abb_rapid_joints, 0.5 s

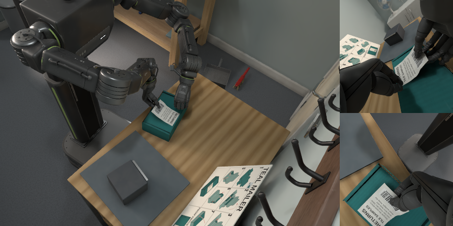R joints 91 -1 -121 105 69 -72 -74, 411 34 915, 79 -1 -61, -60 -19 -78, 0, tips 12 34 104, 16 43 105, 4 42 104, -10 38 102, -23 72 93. L joints 53 43 -69 100 81 -54 -28, 483 88 921, -1 -3 -100, -27 96 -2, 0, tips 12 -36 104, 18 -44 106, 3 -42 105, -10 -42 102, -23 -44 92. Torso joints 799. Base. Camera 759 -546 1868, -25 51 -83, 85 52 7
T_ROB_R: MoveAbsJ [90.9,-0.9,-121.3,105.3,68.5,-72.0,-73.6], vmax, fine, tool0;
T_ROB_R: g_MoveTo 0.0;
T_ROB_R: Set_thumb [12.4,34.1,103.9];
T_ROB_R: Set_index [16.2,42.8,104.8];
T_ROB_R: Set_middle [3.7,41.7,103.9];
T_ROB_R: Set_ring [-10.3,38.4,102.3];
T_ROB_R: Set_little [-23.4,72.0,92.6];
T_ROB_L: MoveAbsJ [52.6,43.3,-69.4,99.8,80.8,-53.5,-28.3], vmax, fine, tool0;
T_ROB_L: g_MoveTo 0.0;
T_ROB_L: Set_thumb [12.2,-35.8,104.4];
T_ROB_L: Set_index [17.9,-43.5,105.8];
T_ROB_L: Set_middle [3.1,-41.6,104.9];
T_ROB_L: Set_ring [-10.4,-42.0,102.1];
T_ROB_L: Set_little [-23.4,-43.8,91.8];
Set_torso [798.7];
Set_base [0.0,0.0,0.0];

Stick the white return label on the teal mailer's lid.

T_ROB_R: MoveAbsJ [91.0,-1.1,-121.6,105.6,67.9,-72.1,-73.3], vmax, fine, tool0;
T_ROB_R: Set_thumb [12.8,46.2,99.4];
T_ROB_R: Set_index [16.5,34.7,101.5];
T_ROB_R: Set_middle [4.0,36.2,100.9];
T_ROB_R: Set_ring [-10.4,38.9,102.4];
T_ROB_R: Set_little [-23.9,76.4,91.5];
T_ROB_L: MoveAbsJ [51.3,36.2,-71.7,96.7,74.3,-51.6,-23.6], vmax, fine, tool0;
T_ROB_L: Set_thumb [12.6,-39.9,103.2];
T_ROB_L: Set_index [17.8,-40.8,104.5];
T_ROB_L: Set_middle [3.4,-40.2,104.4];
T_ROB_L: Set_ring [-10.4,-42.2,102.1];
T_ROB_L: Set_little [-23.4,-44.4,91.8];
Set_base [0.0,-0.1,0.0];
